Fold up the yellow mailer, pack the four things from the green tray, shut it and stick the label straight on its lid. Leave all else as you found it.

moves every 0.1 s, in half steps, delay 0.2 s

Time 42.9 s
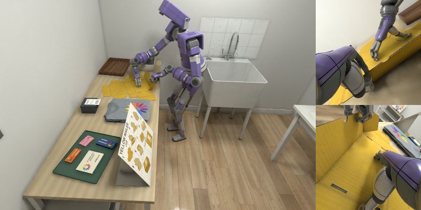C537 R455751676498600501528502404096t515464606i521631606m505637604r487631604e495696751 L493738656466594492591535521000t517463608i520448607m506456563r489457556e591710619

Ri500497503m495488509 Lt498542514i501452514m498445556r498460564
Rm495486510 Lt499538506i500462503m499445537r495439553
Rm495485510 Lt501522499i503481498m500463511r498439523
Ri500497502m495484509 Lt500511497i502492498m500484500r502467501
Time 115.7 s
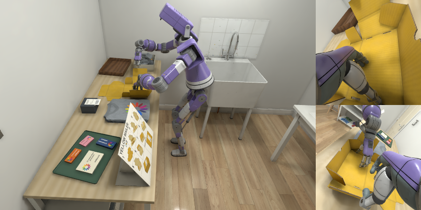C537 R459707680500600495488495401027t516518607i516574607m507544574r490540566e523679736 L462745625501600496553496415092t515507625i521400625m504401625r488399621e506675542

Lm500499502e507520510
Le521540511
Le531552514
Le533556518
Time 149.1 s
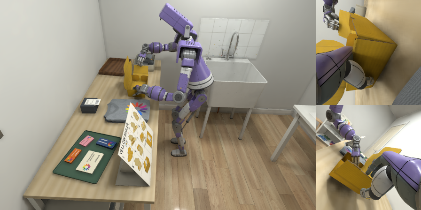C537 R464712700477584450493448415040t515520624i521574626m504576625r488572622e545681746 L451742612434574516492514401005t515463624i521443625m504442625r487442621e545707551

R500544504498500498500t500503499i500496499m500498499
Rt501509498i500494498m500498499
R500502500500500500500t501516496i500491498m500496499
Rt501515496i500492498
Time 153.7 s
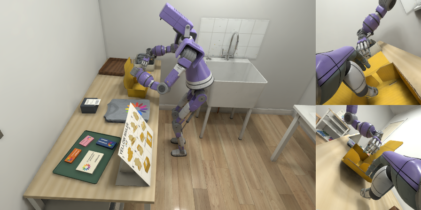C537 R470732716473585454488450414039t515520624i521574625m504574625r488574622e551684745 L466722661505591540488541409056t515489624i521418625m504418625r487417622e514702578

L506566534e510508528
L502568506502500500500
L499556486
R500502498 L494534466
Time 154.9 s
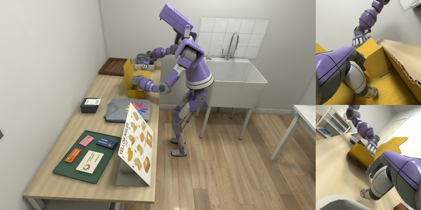C537 R470737715473585455488451414039t515520624i521574625m504574625r488575622e550686744 L466741658506590543487544411056t515489624i521418625m504418625r487417622e517704577

Lr500501500
L500504500
hold
R500498496 Lt500502500
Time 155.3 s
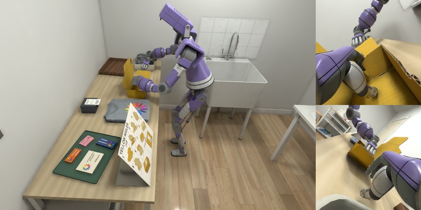C537 R470737715473585455488451414039t515520624i521574625m504574625r488575622e550686744 L466742658506590543487544411055t515488624i521418625m504418625r487417622e517704577

R501492478494502500500 L500504500
R502484458490504503500t500499500m500501500
R499480446484502503500e516508497
R495476446482502503500i500501500r500501500
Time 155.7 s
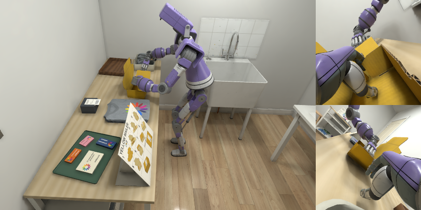C537 R471736712473584454488449415039t515520624i521574625m504574625r488575622e552687743 L466742658506590543487544411055t515488624i521418625m504418625r487417622e517704577

R493474450482500503500 Lt500503500
R493474452482500503500t500498500i500502500m500502500r500502500
R491476448486500503500i500502500
R491480446t500497500i500502500m500503500r500503500 Lt500503501
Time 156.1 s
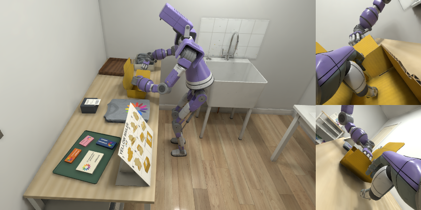C537 R469730699470577443488438423041t515519624i521575625m504575625r488576622e553689742 L466742658506590543487544411055t515488624i521418625m504418625r487417622e517704577

R491480444i500502500
R493482448
R496488466t501499500 Lt500504500
R497496488
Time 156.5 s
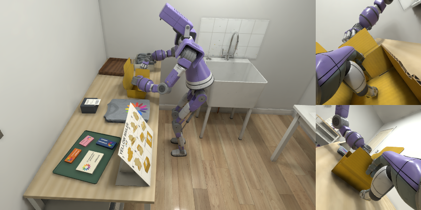C537 R468727689470575441488436424046t514516624i521577625m504578625r488578622e553691740 L466742658506590543487544411055t515488625i521418625m504418625r487417622e517704577

hold
hold
L500470500
L500436500t499506500i500499500m500499500r500499500
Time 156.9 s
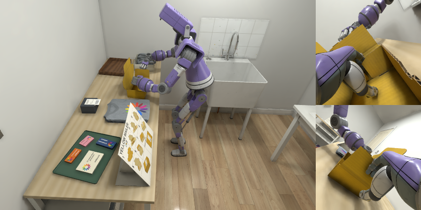C537 R467726687470575441488436424047t515516624i521578625m504578625r488578622e553691740 L466742658506590543487544411055t515488625i521418625m504418625r487417622e517704577

L497420488500500500500t500501500
L494432468496502500500i500498500m500498500r500498500
L489462441488500501500
L484488421480496501500
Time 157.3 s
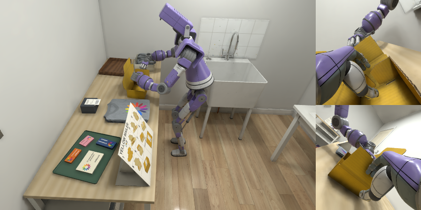C537 R467726687470575441488436424047t515516624i521578625m504578625r488578622e553691740 L465728656506591542487542410060t515492625i521417625m504417625r487416622e515702572

L481508411474492503500
L481520415470490504500
L484534429468488502500
L485544445468488502500
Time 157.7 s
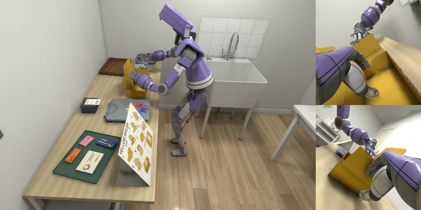C537 R467726687470575441488436424047t515516624i521578625m504578625r488578622e553691740 L461730635502597523492523403061t515491625i521416625m504416625r487415622e514698561

L486556465468488502500
L489566477468486502500
L493562488480490501500
R500500496t500497500i500503500m500503500r500503500 L498548496492496500500
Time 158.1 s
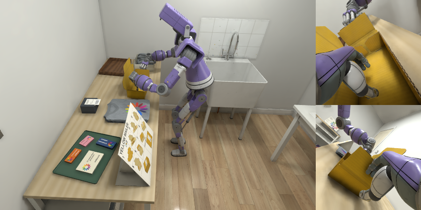C537 R467726687470575441488436424047t515516624i521578625m504578625r488578622e553691740 L459740628500600503500503400061t515491625i521416625m504416625r487415622e514697559

R496494470504502500500 L500526500
R491490442508502502500e490496501
R486490427512502503500t500498500i500502500m500503500r500502500
R482494429514504503500
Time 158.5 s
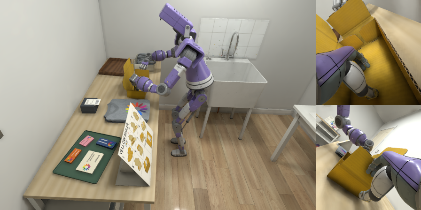C537 R467725681469576443488438423052t515513624i521580625m504580625r488581622e552691739 L458746628500600500502500400061t515492625i521416625m504416625r487415622e515698560

R480504431516506505500m500501500 Lt500498499
R479510437518506507500i500502500
R486508461 Lm499499501
R495504484504502502500
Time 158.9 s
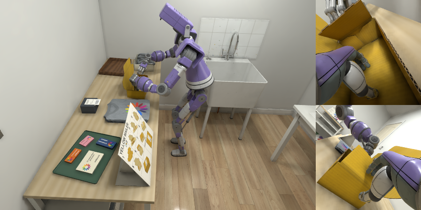C537 R463725667465581454487447416054t515512624i521580625m504582625r488582622e547692738 L458746628500600500502500400059t515490624i521416625m504416625r487415622e515697561

Lt500501501
Ri500503501
R498506498502500502500
R491524486508502504500
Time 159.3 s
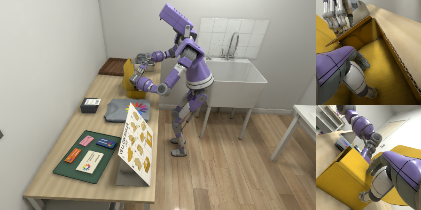C537 R462726666464582455487448416055t515512624i521582625m504582625r488582622e547692737 L458746628500600500502500400059t515490624i521416625m504417625r487415622e515698560

R487546475516506505500t500502500i500498500m500497500r500497500 Lm499498501
R487554479522506505500t500509500i500496500m500498500 Lt500501500m499497501
R491552490524504505500t501518498i500489499m500495499r500495500
R496540500522502503500t500510499i500495499m500499499 Lt499502500
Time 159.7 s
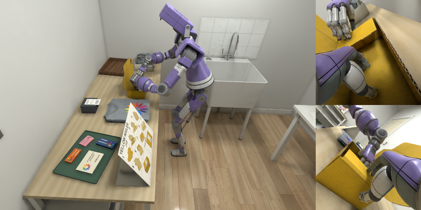C537 R460733662460584464486456411052t515514624i521582626m504580625r488580622e545694735 L458746628500600500502500400059t515490625i521416625m504417625r487415622e515698561

R500530502522502499500i500495500m500497500r500495500
R500522500522502499500t500490501i501500500m500499501r500500499 Lm500497501
R498518500522502499500t500494501i500501500r500499500
R496516502518500497500t500495501i500497500m500498500
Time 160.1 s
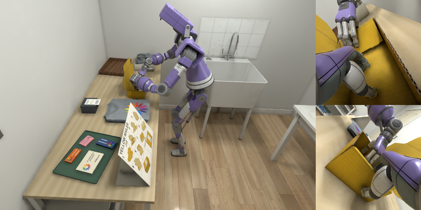C537 R460740663459589478485470406040t515523624i521578625m504577625r488576622e542693735 L458746628500600500502500400059t515490625i521416625m504417625r487415622e515698560

R494512502514500497500t500501500i500499500m500499500r500498500 Lt499503499m500496500
R494510502514500497500t501510499i500494500m500497500r500497500
R494510502512500499500t502521496i500489499m500494499r500497500
Rt503531490i500482496m501491497r500498500 Lt501500500
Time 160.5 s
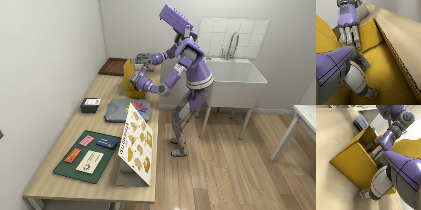C537 R459742663461591489484481403042t515520624i521578625m504577625r488575622e540693734 L458746628499600500502500400061t515492624i521415625m504416625r487415622e515698560

Rt502527489i499482495m501491497
R498500500t503526488i499484495m500493498 Lt501498500m500497501
R498500500498500500500t503524489
Rt503529487i500478494m500488498r500494500 Lt500498500m500498501
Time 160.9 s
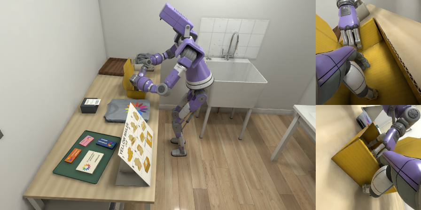C537 R459743664461591491484484403021t516535621i521570624m504570624r488573622e539693733 L458746628500600501502501400062t515492624i521416625m504415625r487415622e515698560

Ri500477494r500493500
R498500500498500500500t504530486i499477493m501487497r500493500 Li500501500
Rt504532485i499479493m500488497r500495500
R500500500m500490497r500496500 Lm499499501
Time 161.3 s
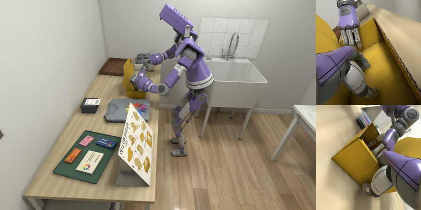C537 R459743665460591490484483403014t516536621i521565624m504565624r488567622e539693734 L458746628499600501502501400060t515491624i521416625m504415625r487415622e515698560

R500500498498500500500t503530485i499483495m500491498r500496500
Ri499485495m501490497r500496500 Li500499500
R500500498498500500500t503527486i499484494r501493497
R500500500498500500500t504528485i499482493m500488495r501492497 Li500498500m500497501
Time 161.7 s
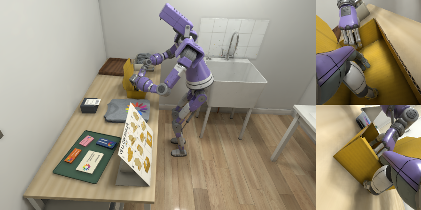C537 R459743665460591490485482403004t516542621i521560624m504562624r487564623e540693734 L458746628499600501502501400059t515491624i521417625m504416625r487415622e515698560

hold
Lt500500501
hold
hold
R502502500503504512500 Lt500501500i500501500
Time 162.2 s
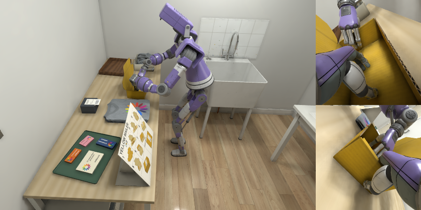C537 R459743665460591489485481403004t516542621i521559624m503561624r488563622e540693734 L458746628499600500502500400060t515490624i521415625m504416625r487415622e515698560

R504504500507506526500
R506506498510506534500 Lm500497501
R506508498510506534500
R504512498510506532500i499483493m501487494
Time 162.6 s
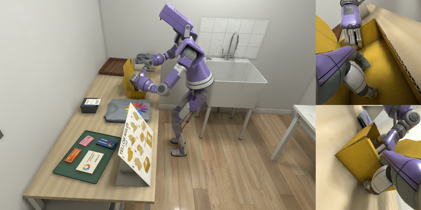C537 R459743665448585494485483403004t516542621i521559624m503561624r488563622e544694734 L458746628499600500502500400059t515490624i521416625m504416625r487415622e515698560

R504516500510506530500 Lt499501500m501497501
R504522500507504522500 Lt499501500
R502528500507502516500t503530483i500482492m501489495
Lm500496502
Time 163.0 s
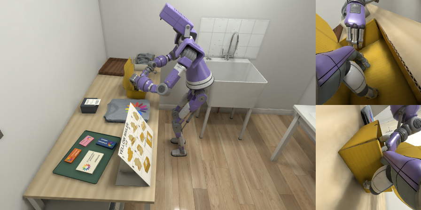C537 R459743665437577498484484403004t517541621i520559624m504561625r488563622e549696733 L458745628499600501502501400060t515491624i521416625m504416625r487415622e515697560

R502528500t502524489i500486495m501492497r500494498
Rt500508497i499495499m500497499r500498499
Rt500499500i499500500m499500500r500501500 Lm500496501
Ri499501500m499501500
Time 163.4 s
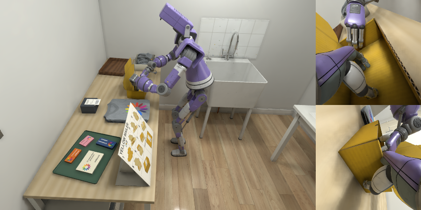C537 R459743665438578498484484403005t517541622i521559624m504561625r488563622e549696733 L458746628499600501502501400060t515491624i521416625m504416626r487415622e515698560

Lt500501500m500495501
Rm500500499
R506528502
Ri500499499
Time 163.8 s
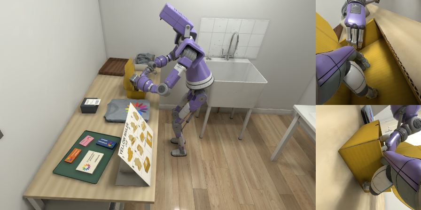C537 R459743664436576498484484403008t518538622i520561624m503563625r488564622e550697733 L458746628499600501502501400060t515491624i521416625m504416626r487415622e515698560

hold
R506528500506500508500t499500499i500502499m500503500r500503500
R504524500504498502500i500503500
R504520500504498496500t499498499i500504500m500504500r500504500
R502514500504496492500t498491501i500505501m500503500
R500506498501496490500t498489502i501505501m500503500r500502499 Lm500495500
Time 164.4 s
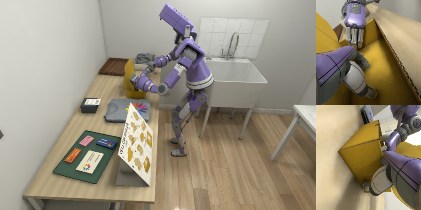C537 R459743664438578497484484403011t517538621i520563624m503565625r488567622e548696733 L458746628499600501502501400060t515491624i521416625m504416626r487415622e515698560

R496502498499498488500t499488502i501505501m500504500r500503499
R496496498497498486500t500492502i501504501
R496492498497498484500t500493501i500506500m501505500r500505500
R496492500497496482500
